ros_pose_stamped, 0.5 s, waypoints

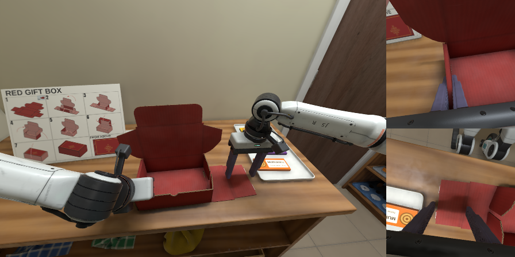R 457 -223 29, 0 7 -100, 1 100 7, 80. L 451 118 24, 58 -1 -82, -2 -100 0, 9. Base. Camera 157 -12 450, 81 -11 -57, -14 -99 0
right_pose: {position: {x: 0.4566, y: -0.2233, z: 0.0294}, orientation: {x: -0.004, y: -0.999, z: -0.035, w: 0.001}}
right_gripper: {position: 0.0797}
left_pose: {position: {x: 0.4505, y: 0.1178, z: 0.0243}, orientation: {x: 0.953, y: -0.010, z: 0.304, w: 0.005}}
left_gripper: {position: 0.0089}
base: {forward: 0.0000, left: 0.0000, turn_left: 0.000}

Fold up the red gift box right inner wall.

right_pose: {position: {x: 0.4512, y: -0.2237, z: 0.0160}, orientation: {x: -0.009, y: -1.000, z: -0.030, w: 0.001}}
left_pose: {position: {x: 0.4505, y: 0.1186, z: 0.0215}, orientation: {x: 0.954, y: -0.010, z: 0.300, w: 0.005}}
left_gripper: {position: 0.0000}
base: {forward: -0.0001, left: 0.0001, turn_left: 0.000}
